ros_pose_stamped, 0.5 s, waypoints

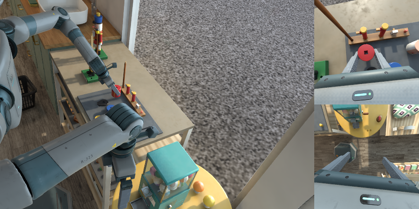R 408 -496 482, 0 0 -100, 0 -100 0, 128. L 620 365 85, 49 10 -87, 20 -98 0, 57. Base. Camera 284 -872 1168, 35 66 -67, 93 -33 16
right_pose: {position: {x: 0.4084, y: -0.4959, z: 0.4823}, orientation: {x: -1.000, y: 0.000, z: 0.001, w: 0.001}}
right_gripper: {position: 0.1280}
left_pose: {position: {x: 0.6201, y: 0.3649, z: 0.0847}, orientation: {x: -0.961, y: -0.098, z: -0.257, w: 0.027}}
left_gripper: {position: 0.0571}
base: {forward: 0.0000, left: 0.0000, turn_left: 0.000}

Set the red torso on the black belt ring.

right_pose: {position: {x: 0.4079, y: -0.4959, z: 0.4824}, orientation: {x: -1.000, y: 0.000, z: 0.001, w: 0.001}}
left_pose: {position: {x: 0.5948, y: 0.4279, z: 0.1958}, orientation: {x: -0.961, y: -0.099, z: -0.257, w: 0.029}}
left_gripper: {position: 0.0472}
base: {forward: 0.0000, left: 0.0002, turn_left: 0.000}
